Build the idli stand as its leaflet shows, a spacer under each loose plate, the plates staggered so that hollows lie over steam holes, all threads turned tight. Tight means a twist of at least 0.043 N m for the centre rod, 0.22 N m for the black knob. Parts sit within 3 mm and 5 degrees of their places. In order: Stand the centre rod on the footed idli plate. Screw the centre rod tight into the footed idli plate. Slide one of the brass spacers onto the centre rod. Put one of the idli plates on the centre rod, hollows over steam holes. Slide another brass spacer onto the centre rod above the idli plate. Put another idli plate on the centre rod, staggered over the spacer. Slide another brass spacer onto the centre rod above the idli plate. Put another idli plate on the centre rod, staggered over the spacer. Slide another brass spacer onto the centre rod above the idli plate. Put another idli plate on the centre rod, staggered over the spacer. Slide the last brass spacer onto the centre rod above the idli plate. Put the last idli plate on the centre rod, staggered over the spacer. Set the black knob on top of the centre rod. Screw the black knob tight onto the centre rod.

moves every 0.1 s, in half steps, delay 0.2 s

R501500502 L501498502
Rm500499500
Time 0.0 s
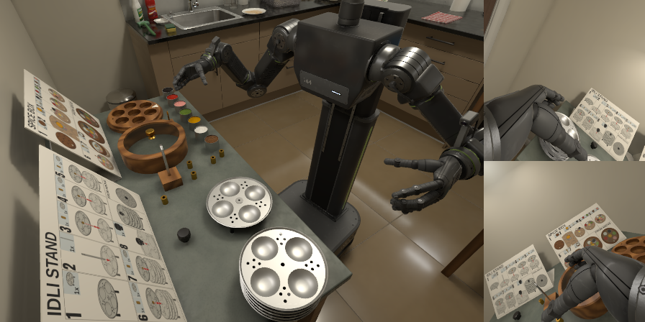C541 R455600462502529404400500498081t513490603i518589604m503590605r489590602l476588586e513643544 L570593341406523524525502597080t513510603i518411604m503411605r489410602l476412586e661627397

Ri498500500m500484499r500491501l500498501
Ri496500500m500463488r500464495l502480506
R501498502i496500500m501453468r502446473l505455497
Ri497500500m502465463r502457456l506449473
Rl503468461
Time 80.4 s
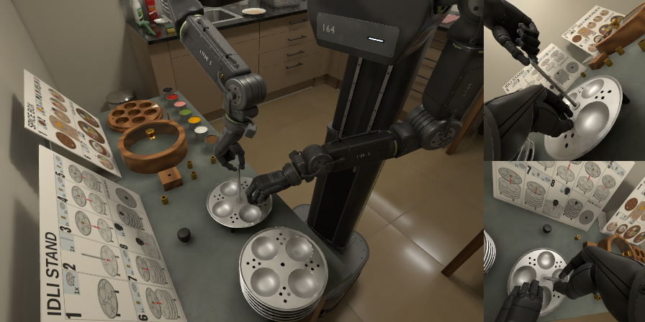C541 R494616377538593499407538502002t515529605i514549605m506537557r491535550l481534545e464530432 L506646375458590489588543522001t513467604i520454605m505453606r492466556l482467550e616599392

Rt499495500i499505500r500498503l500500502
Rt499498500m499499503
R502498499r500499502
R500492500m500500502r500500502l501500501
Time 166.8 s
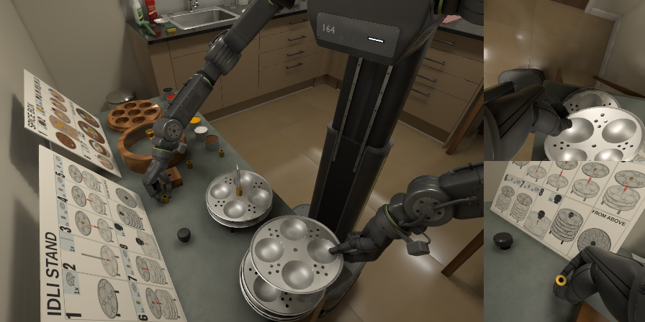C541 R439652383527591470425500434006t512524604i513549605m506537558r492534552l483533547e484579466 L545628323408539505461408502000t511466604i515456603m506455603r492468549l482465543e630540311

Ri502487495m500500498r500500498l500500498
Rm500500498r500500498
hold
L501496502
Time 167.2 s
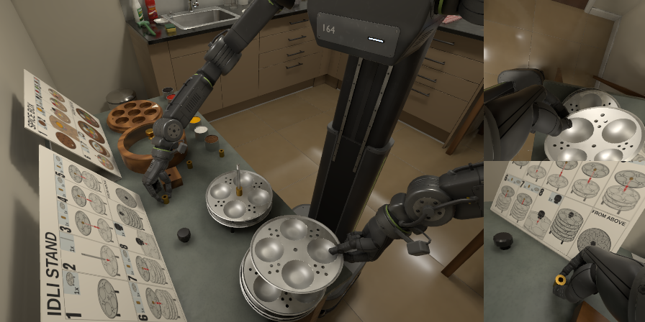C541 R439652383527591470425500434006t513524605i514549606m506537555r492534550l482533545e484579466 L545628323408539505461408502000t511466604i515456603m506455603r492468549l482465543e630540312

R501492502m500501498r500501499l500501499 L499480505
R501484502 L495462515
R501474502 L485444533501500502500
R503462501 L474436553
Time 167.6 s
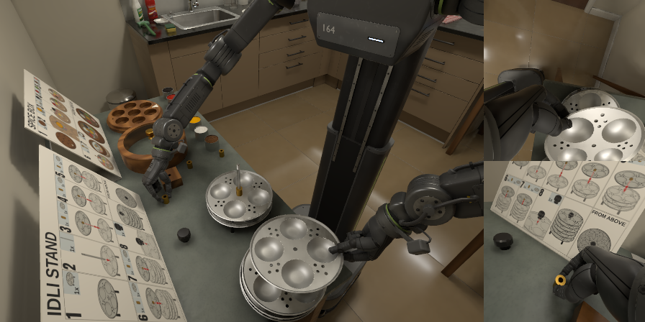C541 R439652383527591470425500434007t512524605i514549606m506538553r492534548l482534544e484579466 L545627323408539505461408502000t511466604i515456603m506455603r492468549l482465543e630539311

R503450501t502513496r499501499l500501499 L461436575504500502500
R502440503 L451442590505500504500
R508436509 L445454598507500503500
R515436517500496500500 L442462605506502506500
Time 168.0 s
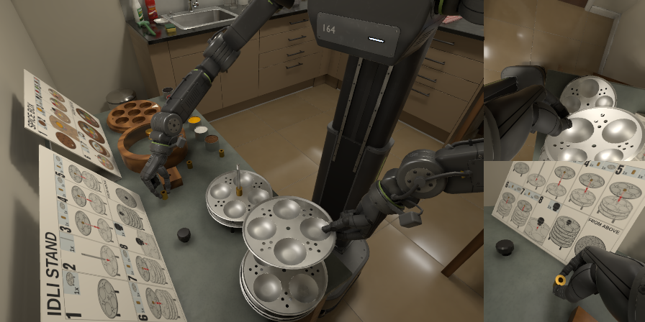C541 R439646383527592470425500434007t513524605i514549606m506538552r492535548l482535543e483578469 L540618331408539505461408501000t511466604i515456603m506455603r492468549l482465543e630537311

R527440526500492500500 L441470608506500506500
R535442535500488500500 L442474609506500506500
R541444541497484499500 L443480611508500505500
R546448545499482498500 L442486609
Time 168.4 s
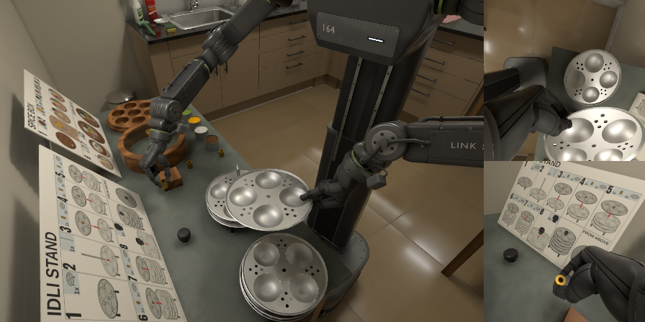C541 R441637385527592470426500433007t513524604i514549606m506538552r491535547l482535543e482575476 L531612347407537506463407498000t510466604i515457603m506455603r492468549l482465543e620542310

R549452547499482498500 L444492608507500503500
R550454549499482498500 L447496602505500504500
R552456548499482498500 L456502587505500504500
R552456548499482498500 L467508566505500504500
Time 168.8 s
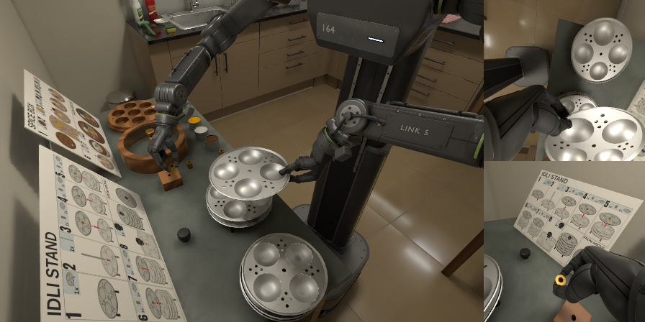C541 R448629393529592472432500427007t513524604i514549606m506538552r491535547l482535543e481570486 L521610365407536508464407495000t510466604i515457603m506455603r492468549l482465543e604550311

R553456550500482500500 L481516542
R554458551500480500500t503513497i501488496r500501500 L493522520
R556460550500480500500 L501518509
R555460549501480497500 L504510502
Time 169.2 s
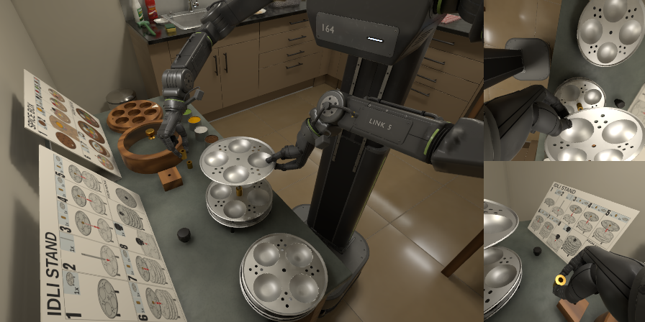C541 R455622401532592475439499421007t513524604i514549606m506538552r491535547l482535543e480562496 L515612375406534508465407493000t510466604i515457603m506455603r492468549l482465543e593557316

R555462549501480497500
R553462550501480497500
R549466547500482500500
R543470540500484500500
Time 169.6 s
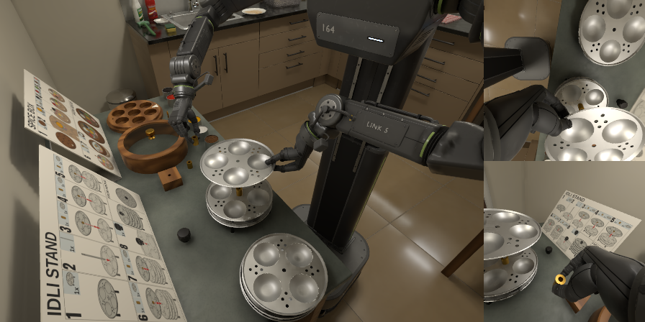C541 R464616409534591479448500415007t514525605i513550606m506538552r491536547l482535543e480552504 L515614375406534508465406493000t510466604i515457603m506455603r492468549l482465543e592558317

R530480526
R518488515
Rt500512496i502487495
hold
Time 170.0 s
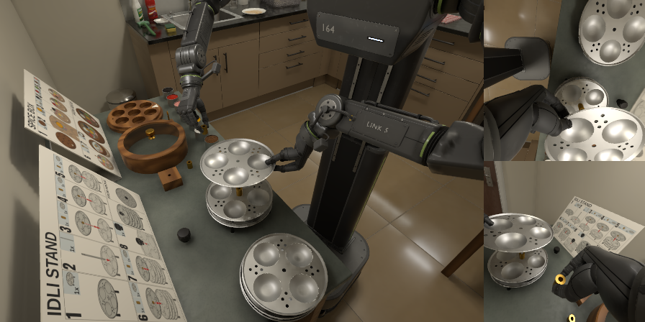C541 R469612415536592481455500411007t514525605i513550606m506538552r491536547l482535543e479541509 L515614375406534508465406493000t510466604i515457603m506455603r492468549l482465543e592558317

hold
hold
hold
hold
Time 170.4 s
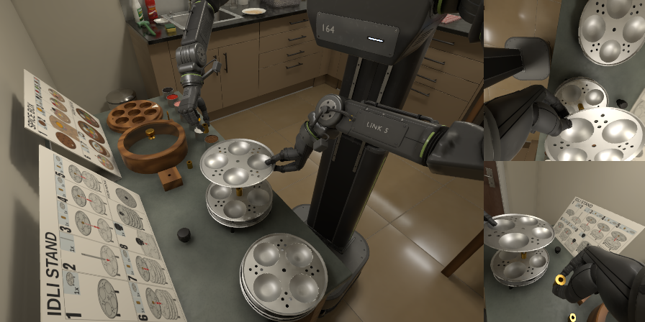C541 R470611415536591482455500411007t514524605i513549606m506538552r491536547l482535543e479539510 L515614375406534508465406493000t510466604i515457603m506455603r492468549l482465543e592558317

hold
hold
hold
R504498500 L503498498
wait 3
L502502499503502501500
L502506499505502501500
L502508499505502501500
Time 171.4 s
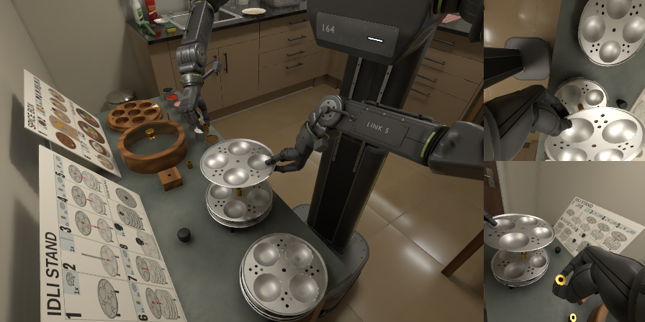C541 R470611415536591482455500411007t514524604i513549606m506538552r491536547l482535543e479539510 L515614375406534508465406493000t510466604i515457603m506455603r492468549l482465543e593558317

L503510501
L503510501
R504498500 L503508501
L503508501
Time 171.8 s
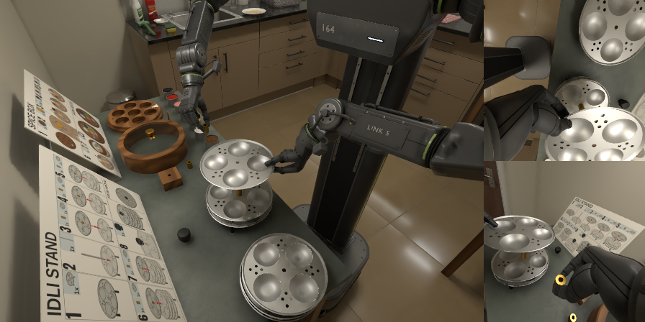C541 R470611415536591482455500411007t514524604i513549606m506538552r491536547l482535543e479539510 L515615375406534510465407491000t510466604i515457603m506455603r492468549l482465543e593558317

L503508501
L504508500
Rt499512496 L504508500
L504508500
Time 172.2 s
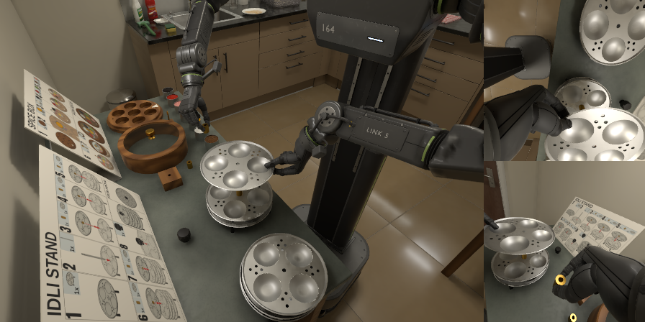C541 R470611415536591482455500411007t514524604i513549606m506538552r491536547l482535543e479539510 L515617375406534510465407491000t510466604i515457603m506455603r492468549l482465543e593559317

L504508500
Rt502513497 L504506500
hold
hold
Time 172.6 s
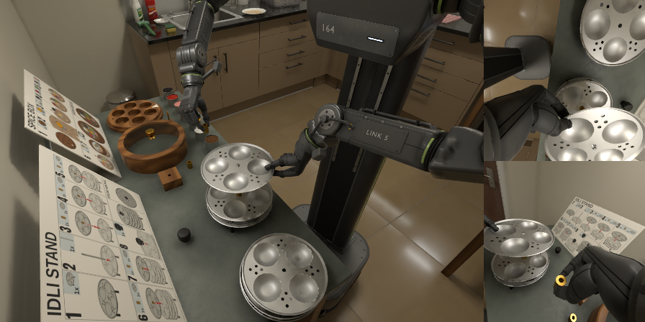C541 R470611415536591482455500411007t511524604i513549605m506538552r491536547l482535543e479539510 L515618375406534510465407491000t510466604i515457603m506455603r492468549l482465543e594560318

hold
hold
hold
hold
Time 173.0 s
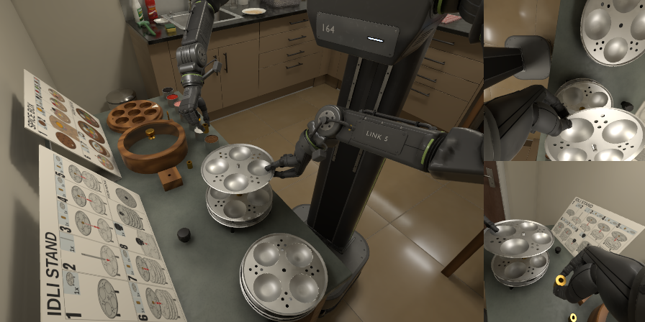C541 R470611415536591482455500411007t512524605i513549605m506538552r491536547l482535543e479539510 L515619375406534510465407491000t510466604i515457603m506455603r492468549l482465543e594560318

L503510510501488502500
L503522521503476501500
L503534533503462501500
L502540538501454502500
L500544542501450502500
L498546543501448502500
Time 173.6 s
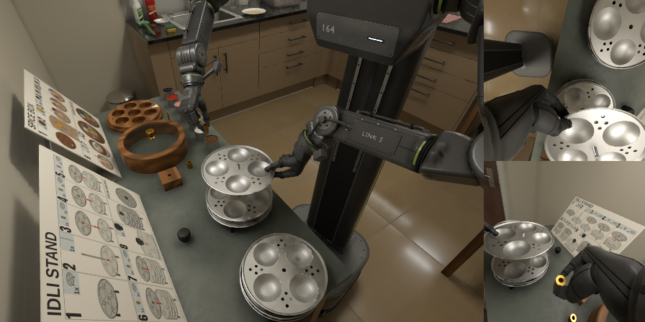C541 R470611415536591482455500411007t512524605i513549606m506538552r491536547l482535543e479539510 L515622377406534501466407487000t510466604i515457603m506455603r492468549l482465543e593565321

L495546543499446503500
L491546540499448503500
L491544536498454501500
L492542530500462500500
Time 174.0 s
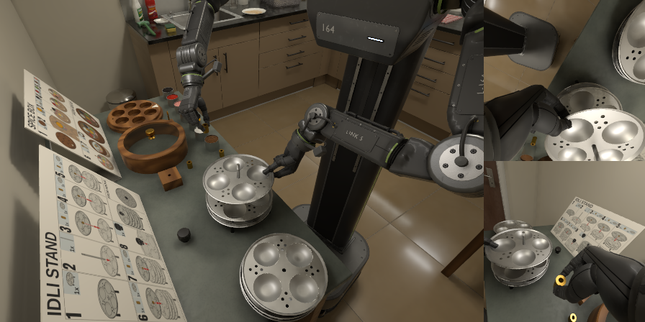C541 R470611415536591482455500411007t512524605i513549606m506538552r491536547l482535543e479539510 L515629383409534475471407478000t510466604i515457603m506455603r492468549l482465543e590578333

L496534521500474500500
Rt503513497 L500526512
L502516503
hold
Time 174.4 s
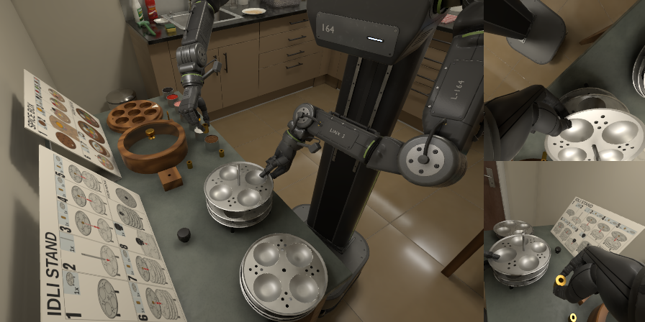C541 R470611415536591482455500411007t512524605i513549605m506538552r491536547l482535543e479540509 L513636387417534455477407472000t510466604i515457603m506455603r492468549l482465543e586586345

hold
hold
hold
hold
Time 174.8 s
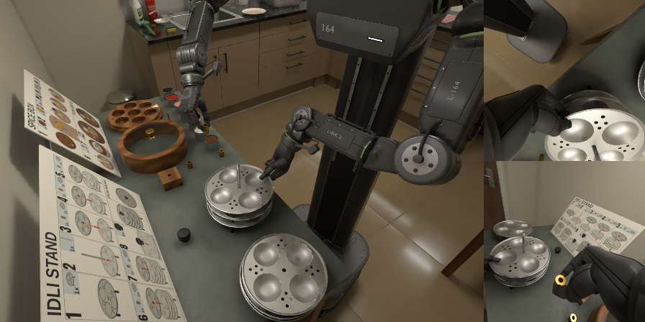C541 R470611415536591482455500411007t513524605i513549605m506538552r491536547l482535543e479540509 L513638387418534453478407472000t510466604i515457603m506455603r492468549l482465543e586587347

hold
L503498501e484488493
Le464474482
Le445460475
Lt503474487i501509495m498510495e436454475
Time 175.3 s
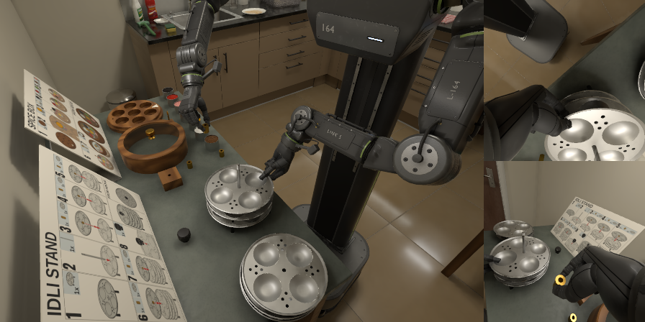C541 R470611415536591482455500411007t513524605i513549605m506538552r491536547l482535543e479540509 L513638387418534454478407472000t510466604i515457603m506455603r492468549l482465543e586586346

R508486493 Lt501489496i500504498m499504498e446462481
R514472485 Lt500501500i500499500m500499500
R522462470500498500500 L504496500t500501500
R531462458 Lt500501499i500498500m501498500
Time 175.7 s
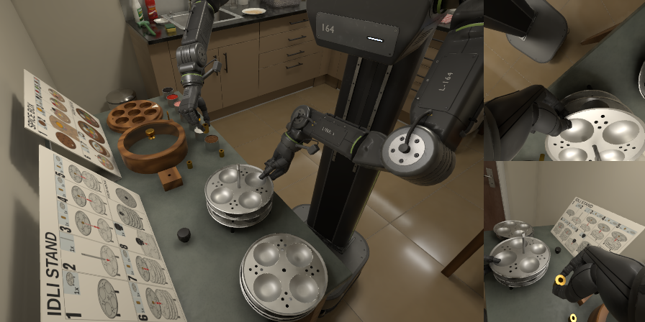C541 R470611414536591482455500411007t513524605i513549605m506538552r491536547l482535543e479539509 L513638387418533454478407472000t510467604i515457602m506455603r492468549l482465543e577580343

R536466448 L504494500t500501499i499497500m501498500
R539472441 L505494501t500504499i499494501m501495500
R540478439e497558467 L512494504t502512500i500486502m500490501r500500502l500501503
R542482438 L520494509t502510501i502487503m500490502r500499504
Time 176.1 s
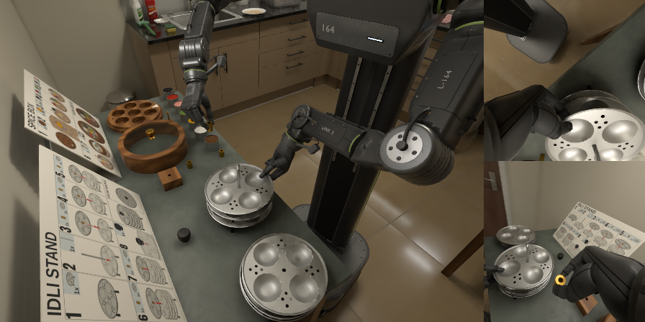C541 R475605408536591482456500410007t513524605i513549605m506538552r491536547l482535543e479542508 L513638388418533454478407472003t510470604i516455602m506453603r492468549l482465543e575579342

R540486439 L532494518t502507501l500501505e498498501
R541490440 L540494536504502500500i503496501m499497500e414440505
R541492440 L551492511505498492500t501500500m499499500r500500501l501501503e380396490
R541494440 L557486475508494481500i502499500r500500501e405388466
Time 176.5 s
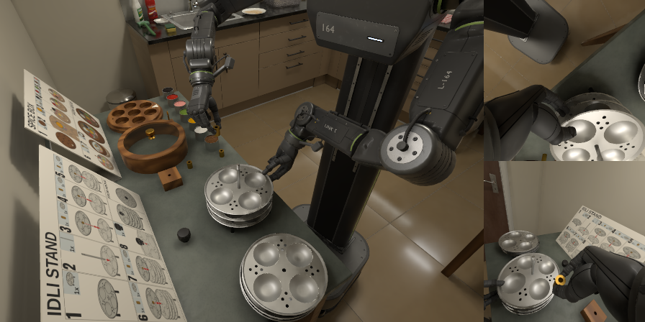C541 R481603398537591482456500410007t513524605i513549605m506538552r491536547l482535543e479552502 L516637389418533454478407471025t512480604i517443605m506442605r492468553l482466547e576579342

R540498439 L556484422512490465500l500500501e471398429
R544502437 L555480385519488454500r500499501l500500501e535410395
R545506435 L550482358525486448500
R545512435 L544484340526486447500r500499501
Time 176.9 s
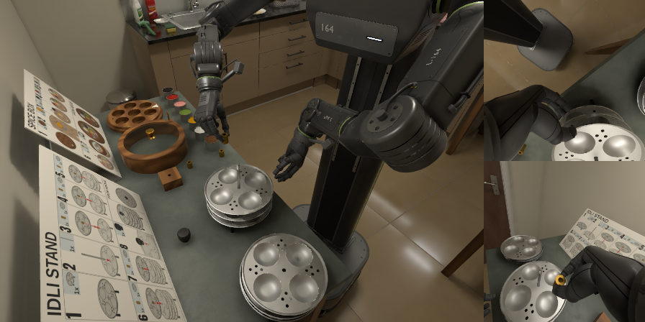C541 R487602389537591482456500410007t513524605i513549605m506538552r491536547l482535543e479562494 L524635386423544454469411466026t512480604i520441605m505441605r492468554l482467549e563564337

R538518447 L537490336526486447500
R527526460 L529496338526486450500e575414427
R518524475t501513496i502489496 L523502356524488458500e572448450
L517510380520490467500
